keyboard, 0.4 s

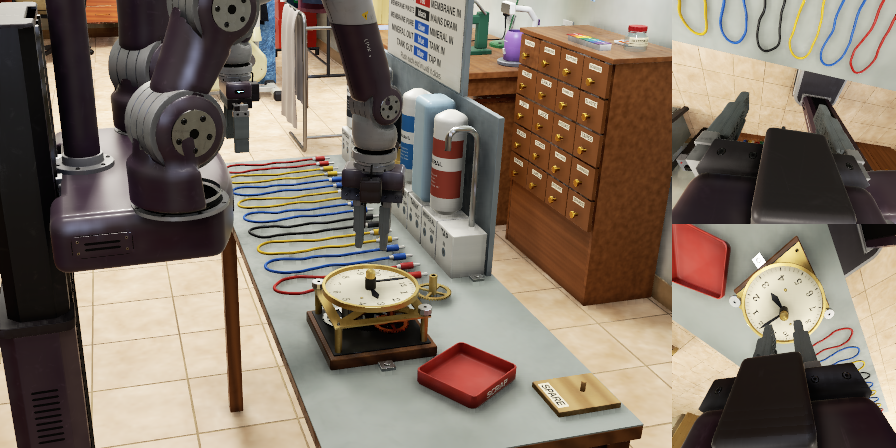R 61 528 1226, -1 100 -1, -99 -1 15, 28. L -196 476 1610, 0 100 -1, 29 -1 -96, 94. Base. Camera 711, 0 38 93, 100 -1 0

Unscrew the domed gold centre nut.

R> f16 e20 x3
